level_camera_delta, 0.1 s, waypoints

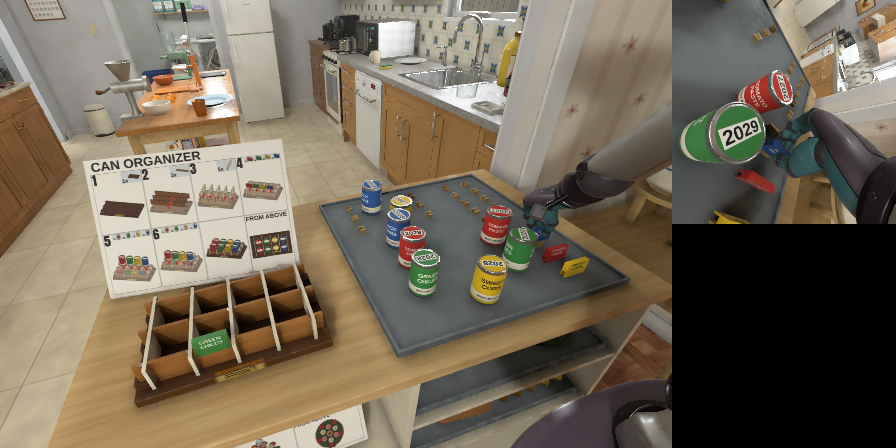R 449 464 622, 32 94 10, -30 0 95, 7, tips 15 35 124, 24 56 126, 7 57 125, -10 40 61, -21 40 55. Base. Camera 528, -3 57 82, 100 5 0

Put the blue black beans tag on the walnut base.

R500471500500500501493t501509497i499495498m499497498r500500498l501500500 B500500500
